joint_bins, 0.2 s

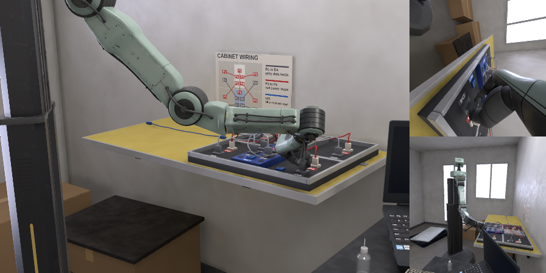R joints 21 36 54 55 -103 -159, 692 -30 60, 57 45 -69, -62 78 0, 10, tips 20 35 149, 21 73 150, 8 54 75, -14 51 67. Torso joints 731. Base. Camera 161 -1481 531, 15 96 -24, 99 -16 -2

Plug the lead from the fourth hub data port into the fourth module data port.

128 128 127 128 128 127 1 130 142 121 131 115 120 128 128 129 128 128 129 128 128 128 128
